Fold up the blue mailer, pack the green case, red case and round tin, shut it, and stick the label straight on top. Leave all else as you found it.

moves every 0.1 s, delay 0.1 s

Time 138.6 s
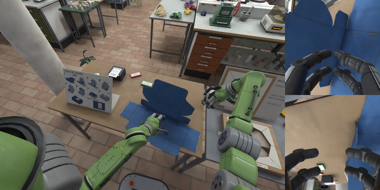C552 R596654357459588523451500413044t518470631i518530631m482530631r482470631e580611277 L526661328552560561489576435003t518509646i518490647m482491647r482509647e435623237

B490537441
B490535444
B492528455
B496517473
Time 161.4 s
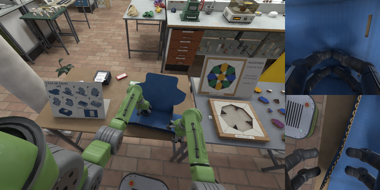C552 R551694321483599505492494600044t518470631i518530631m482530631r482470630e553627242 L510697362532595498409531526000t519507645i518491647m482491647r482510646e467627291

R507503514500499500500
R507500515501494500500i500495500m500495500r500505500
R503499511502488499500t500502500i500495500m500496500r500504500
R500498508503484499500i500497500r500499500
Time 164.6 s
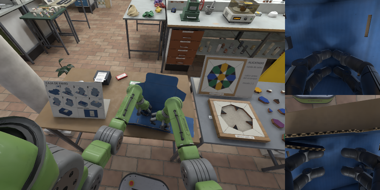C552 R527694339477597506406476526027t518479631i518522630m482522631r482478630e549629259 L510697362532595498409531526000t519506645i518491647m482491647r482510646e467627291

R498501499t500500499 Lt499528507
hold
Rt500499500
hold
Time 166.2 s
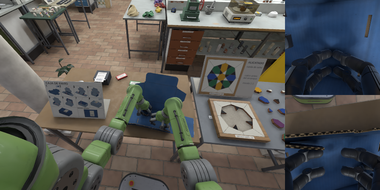C552 R530694341477597506406476526028t518477631i518522630m482522631r482478630e550628261 L510697362532595498409531526000t518507645i518491647m482491647r482510646e467627291

R528499498
R525500492 Lt499529508
R520499491t500500499
R516495491500500499500
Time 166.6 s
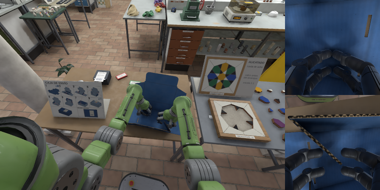C552 R540692340477597506406476526029t518477631i518522630m482522631r482478630e552628259 L510696362532595498409531526000t518506645i518491647m482491647r482510646e467627291

R514490492500500498500
R508492495499500498500
Lt500529508
R500500500
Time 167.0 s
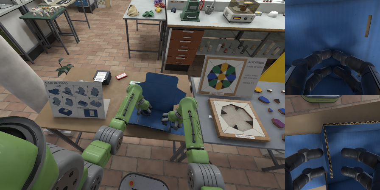C552 R546689337478597506406478526029t518477630i518522630m482522631r482478630e553628256 L510696362532595498409531526000t518507645i518491647m482491647r482510646e467627291

hold
hold
hold
R508483502t500497500i500503500m500503500r500497500 L498501494
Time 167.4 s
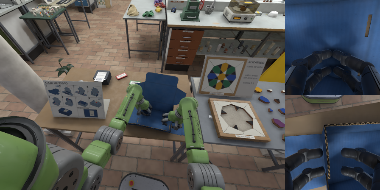C552 R546689336479597506406478526029t518477630i518522630m482522631r482478630e553628256 L510696362532595498409531526000t519507645i518491647m482491647r482510646e467627291

R518466504501500501500t500493500i500508500m500508500r500492500 L497488492501499502500
R530459508503500506500m500507500 L495473484504498505500t500524506
R540461511504500511500 L494462474508498508500t500511502
R549466515507500517500 L493458465508498509500t500485497
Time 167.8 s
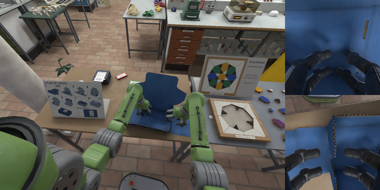C552 R555676338473596509407472525042t518471630i518529630m482529631r482471630e558622257 L509688356527596502407525526027t518533653i518491647m482491647r482510646e466626279

R553473520509501520500 L492462459506498509500t500478495
R549481529510503519500 L490473454503499506500t500480495
R542486540512505516500 L489485452
R532491548513507512500 L490503462501500501500
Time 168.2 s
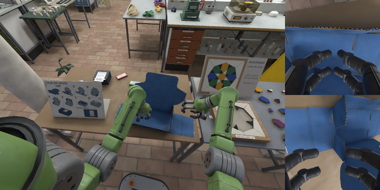C552 R575666349449583521419445521043t518470630i518530630m482530631r482470630e573617269 L504675340517598511404513526005t518512648i518491647m482491647r482510646e460625263

R524493554513508510500 L493518476502500502500
R512495555511508508500 L497526491501500503500
R499497554509507506500 L500528502500499503500
R482499544505504504500 L502528508497500502500
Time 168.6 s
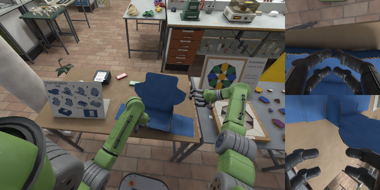C552 R584662372440570539431430518043t518470630i518530630m482530631r482470630e583610283 L502682332513598513404510526003t518510647i518491647m482491647r482510646e458629257

R472500531502501503500 L503526510495500502500
R477501515 L502523511493500502500
R488500504 L502521510491501502500
R496500499500500499500 L501519507492501502500i500500499
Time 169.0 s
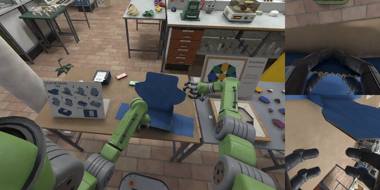C552 R576662383437566542434427518043t518470630i518530630m482530631r482470630e581608288 L503693336510599504404509525003t518510647i518491647m482491647r482510646e463629266

L501517504494501501500
L500510501497500501500
Li500499500r500502502
Lr500503503
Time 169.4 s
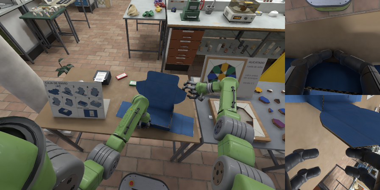C552 R576662383438566542434427517043t518470630i518530630m482530631r482470630e581608290 L504697339508600497404508526002t518509647i518491646m482492645r482507644e465629272

Lm500498502
R498500500 L499509498498500500500i500500501r500504504
R491500495498499502500 L499509499495500501500
R483500490497498504500 L499509499493500502500m500498502r500505504
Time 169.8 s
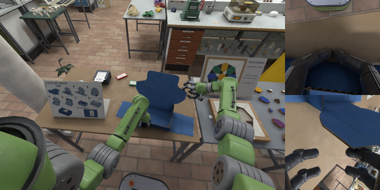C552 R575662383438566541434427517043t518470630i518530630m482530631r482470630e581608289 L504697339508600497404509526003t518509647i518490647m482491646r482507645e465629273

R479500485497497505500 L500510499491500503500m500498502r500506504
R480500481497496506500 L500510499491500503500r500507505
R481499479497496506500 L499511499490499502500r500508505
R483500478497495505500 L499511499491500502500
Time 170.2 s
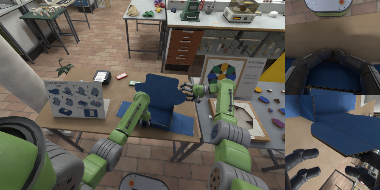C552 R567662376431563536439423518043t518470630i518530630m482530631r482470630e577612285 L504696340505599488404508525003t518509647i518491647m482491646r482506645e468626280

R487500480498495504500 L499512498493500502500m500498503r500509505
R490500483498496504500 Li500500499r500510505
R492501485498497504500
R493501487 Lm500497502r500511505
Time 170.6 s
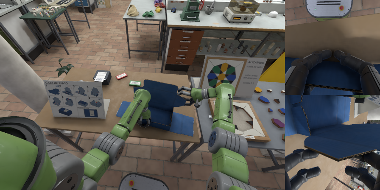C552 R561662368426560530442420517043t518470630i518530630m482530631r482470630e575615280 L504696341504598483403508524002t518509647i518491647m482492646r482507645e469625283

R496501493499498502500 Lm500496502
Ri500501501 Lr500512505
R502500507 Lr500512506
R506500514500500499500 Lm500495503r500513506
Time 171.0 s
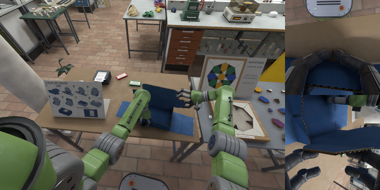C552 R560662365424558528444419517043t518470630i518530630m482530631r482470630e575615280 L504696341504598483403508525002t518509647i518491646m482492646r482507645e469625283

R513501521500502497500
R518501523501503496500 Li500500501r500514506
R513500516 Lr500515507
R505500507
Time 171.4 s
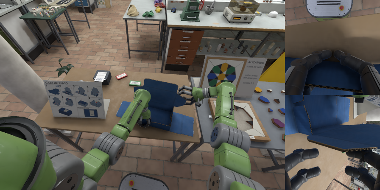C552 R566662373426561530442421517044t518470630i518530631m482530631r482470630e579610286 L504696340504598483403508525003t518509647i518490647m482492646r482507645e469625283

Lm500494503r500516507
R499501501500501499500
L499513497r500517507
Lr500518507
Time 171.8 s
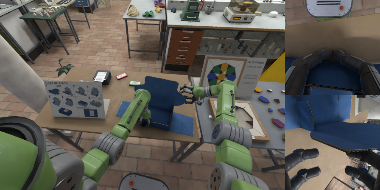C552 R566662373427561531441421518044t518470630i518530631m482530631r482470630e579610286 L504696341504598483403508524003t518509647i518490647m482492646r482507646e469625283

R500500502 Lm500493503r500519507
hold
R496501496500499501500 Li500500499r500520507
R489501488499497503500
R484501481498496504500 Lr500521507
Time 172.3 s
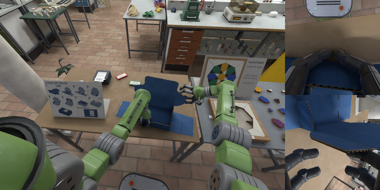C552 R565662372426561531442421517044t518470630i518530631m482530631r482470630e578612284 L504696340504598483403508524002t518509647i518491647m482492646r482507646e469625283

R484501478498496503500 Lm500492503r500522507
R486502477497497501500
R488502478498497501500 Lr500523507
R491503482
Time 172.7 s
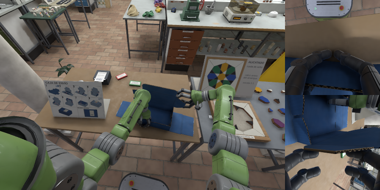C552 R559662362424559525443419517043t518470630i518529631m482530631r482470630e574616277 L504696341504598483403508524002t518509647i518491646m482492646r482507646e469625283

R494504487499498501500i500501500 Lm500491503r500524507
R495504492 Lr500524507
Ri500503502 Lr500524507
Ri500504502 Li500500501r500524508
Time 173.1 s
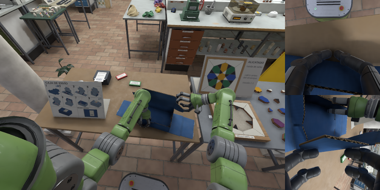C551 R557662358422558524444419516041t518470630i518527629m482530631r482470630e572617275 L504696340504598483403508524002t518509647i518491646m482491646r482508645e469625283

R497503500i500505503 Lm500491504r500525508
Ri500506503
Lm500490504
R498503504i500507504 Lr500526508
R501502510
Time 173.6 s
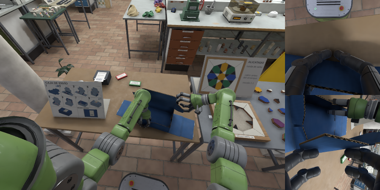C551 R557662357422558523444419516041t518470630i518528629m482530631r482470630e573616275 L504696340504598483403508524002t518509647i518491647m482492646r482508646e469625283

R505500518500501499500i500507504
R509499524502503499500
R517500526502504497500 Lr500527508
R528501525502504496500i500501500
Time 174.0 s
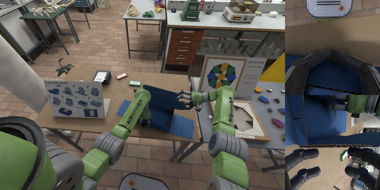C551 R561662364423558525444419516048t518470630i518534633m482530631r482470630e576613281 L504696340504598483403508524002t518509647i518491647m482491647r482508646e469625283

R539500518501504494500i500497498 Li500499499m500490503
R547500505499503491500i500496498
R540500498499501492500
R520501498499500496500i500498499
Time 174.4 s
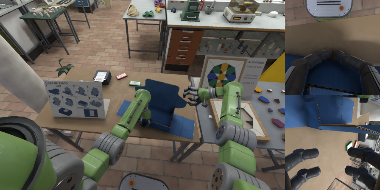C552 R578662368430565528437424519045t518470630i518532631m482530631r482470630e584608286 L504696340504598483403508524003t518509647i518490646m482490647r482508646e469625283

hold
Ri500499500
Lr500528508
Li500500501m500492503
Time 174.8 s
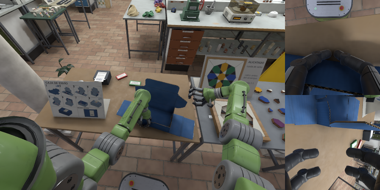C551 R581662368431566528436425519044t518470630i518530630m482530631r482470630e585607286 L504696340504598483403508524003t518509647i518490646m482489647r482508646e469625283

hold
R500501503 Li500501501
Li500501500m500493503
hold
R499501502
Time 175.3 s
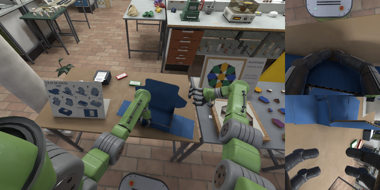C551 R581662368431566528436425519044t518470630i518530631m482530631r482470630e585607286 L504696341504598483403508524003t518509647i518490647m482489647r482508646e469625283

Lr500529508
R500502500499500499500 Lm500494503
R502507487497501493500 L497513496
R505514472494501486500 L496513494
R506519460491501481500 Lm500494502r500529507
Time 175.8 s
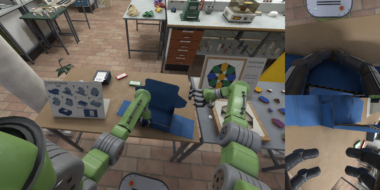C552 R582665362438574526429433523044t518470630i518530631m482530631r482470630e581611280 L504696340504598483403508524003t518509647i518491647m482490647r482509646e468625282

R507521454489501479500
R506527453489501479500 Li500501499
R503532456491501481500
R501539461492500483500 Lm500495502
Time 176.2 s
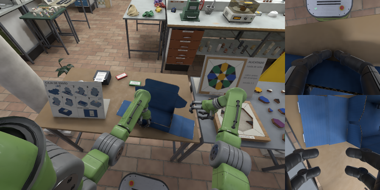C552 R586676342463592515414460532044t518470630i518530631m482530631r482470630e571620266 L504696340504598483403508524002t518509647i518492646m482490647r482509646e469625282

R499543467493500485500
R498543477495500489500 Li500499500
R499539487497500493500 Lr500530507
R499528495 Lm500496501
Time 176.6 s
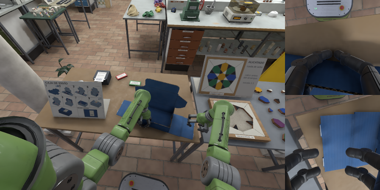C552 R586694332478597508409477534044t518470630i518530631m482530631r482470630e565628258 L504696340504598483403508525002t518509647i518491646m482489647r482509646e469625282

R498518500
R495515501500499499500 Li500499501
R493518501499499499500t500498501r500499502 Lm500498501
R493517501t500498501
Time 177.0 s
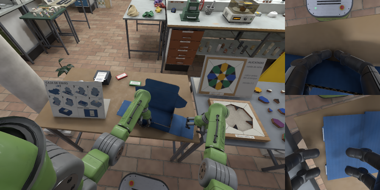C551 R586697333483598509408481534043t518471630i518530631m482530631r482469628e565629259 L505696341505599484403509525003t518509647i518490647m482488647r482509646e469625283

Rr500501504
Rr500503504 Lm500499500r500530507
Rr500504504 Lm500500501
R496513499r500505505 L495513495m500501500
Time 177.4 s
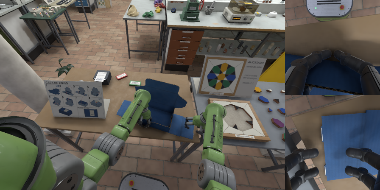C551 R586697333486599509408484535044t519470631i518530631m482530631r482467629e564629258 L505696341505599484403509525003t518509647i518490647m482488647r482509646e469625283

R495505498r500506505 L492514496
R494497497 L488514498i500501500
R492494498499500506500r500507502e501501500 L485513499m500502499e498502502
R491491503r500504500 L484513499m500503499
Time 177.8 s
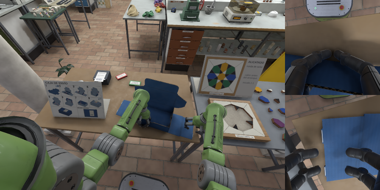C552 R583695332482598508408481535044t519470631i518530631m482530631r482472634e562629257 L502696341505598483404509525003t518509647i518490647m482487647r482508646e467625282

R490493504r500499498 L483513498m500504499r500531507
R490497504r500497497 L484513498
R493500502 L488513497i500500499m500505499r500532507
hold
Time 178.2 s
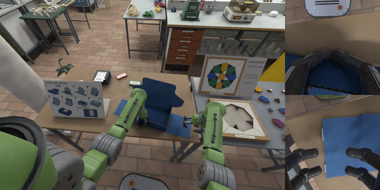C552 R580694333481598508409479535044t519470631i518530631m482530631r482472632e562629257 L499696342505598483404509525003t518509647i518491647m482488647r482508646e467625282

Lm500506499
hold
Lm500505499r500533507
hold
R498499500 Li500500501
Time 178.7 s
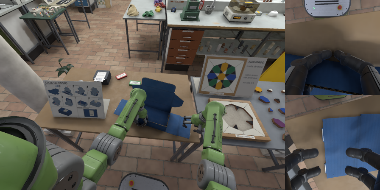C552 R580694333480598508409479535044t519470631i518530631m482530631r482470631e562629257 L499696342505598483404509525002t518509647i518491646m482491647r482508645e466625282

hold
R498499500 Li500500501
hold
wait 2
R496508501 L495513495
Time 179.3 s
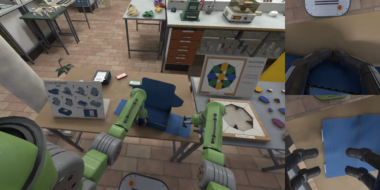C552 R580693332480598508409479535044t519470631i518530631m482530631r482470631e562629257 L499696342505598483404509525003t518509647i518491647m482491646r482508645e466625282

R493515501 L496513494
R493517501 Lr500533508
R496513501 Li500500499
R498508500 Lm500501500
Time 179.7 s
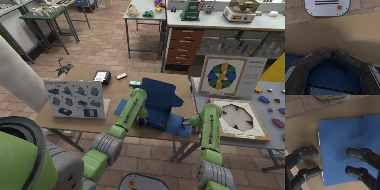C552 R578699333480598508409479535044t519470631i518530631m482530631r482470631e562630257 L499696342505598483404509525002t518509647i518491647m482493646r482508645e467625282

Lm500500501
R499502500 Li500499500
Rr500499500 Lm500499501
R498502500 Lm500498500
R495502501 Lm500497500
R492502503 Lm500497501r500532508
